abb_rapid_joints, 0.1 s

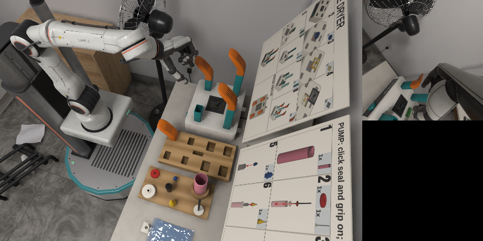R joints 0 -15 100 -116 -80 96, 532 136 252, 53 0 -85, 1 100 1, 40, tips 21 24 177, 21 109 178, 9 62 104, -14 57 90, -30 55 83. Torso joints 280. Base. Camera 731 -470 979, -19 46 -87, 95 30 -4
MoveAbsJ [-0.1,-15.0,100.4,-116.4,-80.4,96.4], vmax, fine, tool0;
g_MoveTo 40.3;
Set_thumb [21.2,24.0,176.6];
Set_index [21.5,109.2,178.1];
Set_middle [8.6,62.1,104.4];
Set_ring [-13.6,57.3,89.9];
Set_little [-30.2,55.1,82.9];
Set_torso [280.0];
Set_base [0.0,0.0,0.0];

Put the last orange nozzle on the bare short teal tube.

MoveAbsJ [7.4,-17.4,104.9,-112.9,-85.0,91.5], vmax, fine, tool0;
g_MoveTo 40.2;
Set_thumb [21.2,23.4,176.5];
Set_index [21.5,109.1,178.1];
Set_middle [9.1,62.2,105.4];
Set_ring [-14.6,57.3,92.9];
Set_little [-30.2,55.1,84.9];
Set_base [0.0,0.1,0.0];
